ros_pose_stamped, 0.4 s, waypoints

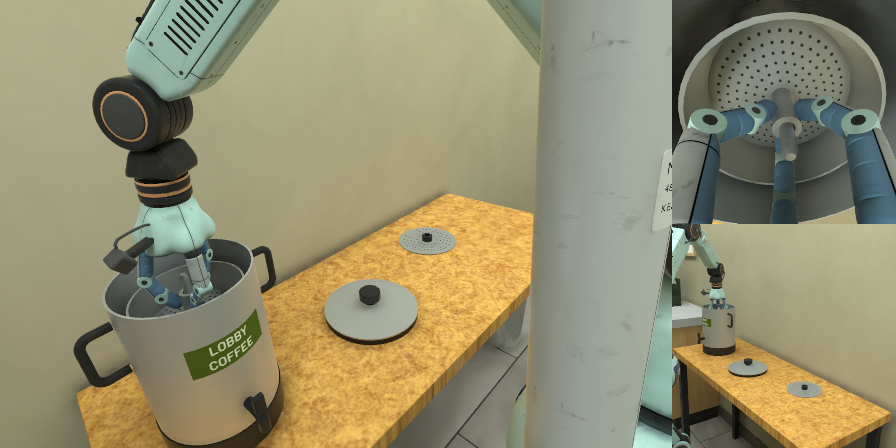R 302 436 229, 6 7 -100, 90 42 8, 18, tips 0 -16 146, 15 10 146, -14 9 146. Base. Camera -166 373 521, 85 -29 -43, -36 -93 -9
pose: {position: {x: 0.3022, y: 0.4359, z: 0.2293}, orientation: {x: 0.537, y: 0.842, z: 0.047, w: 0.006}}
gripper: {position: 0.0178}
thumb: {thumb_x: 0.0000, thumb_y: -0.0156, thumb_z: 0.1461}
index: {index_x: 0.0152, index_y: 0.0095, index_z: 0.1459}
middle: {middle_x: -0.0145, middle_y: 0.0092, middle_z: 0.1462}
base: {forward: 0.0000, left: 0.0000, turn_left: 0.000}

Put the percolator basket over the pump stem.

pose: {position: {x: 0.3026, y: 0.4349, z: 0.2580}, orientation: {x: 0.547, y: 0.836, z: 0.046, w: 0.006}}
gripper: {position: 0.0231}
thumb: {thumb_x: 0.0000, thumb_y: -0.0191, thumb_z: 0.1463}
index: {index_x: 0.0185, index_y: 0.0117, index_z: 0.1462}
middle: {middle_x: -0.0178, middle_y: 0.0113, middle_z: 0.1463}
base: {forward: -0.0002, left: 0.0001, turn_left: 0.000}
